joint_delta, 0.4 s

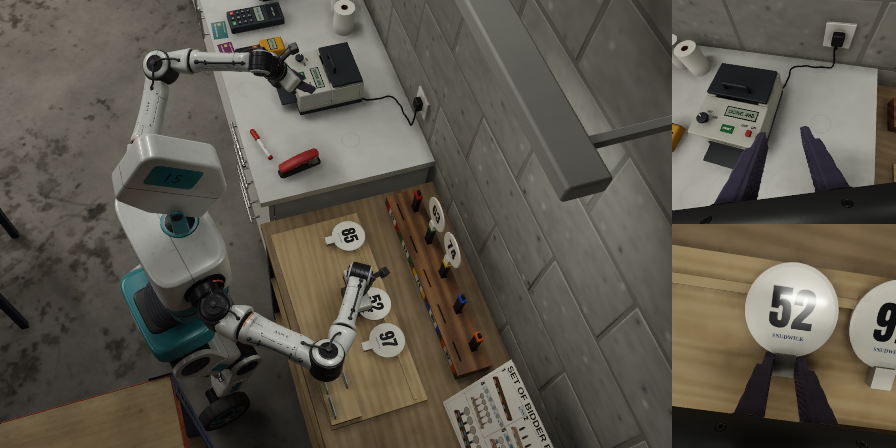R joints 96 59 -111 104 89 -74 -122, 445 -312 22, 0 0 -100, -23 -97 0, 27. L joints 129 46 -107 88 88 -77 -131, 618 291 360, 61 8 -79, 13 -99 0, 44. Torso joints 345. Base. Camera -90 -935 2058, 28 39 -88, 86 -51 4

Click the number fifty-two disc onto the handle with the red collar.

R510502507506502491503474 L500501500501500500500500 B500500500
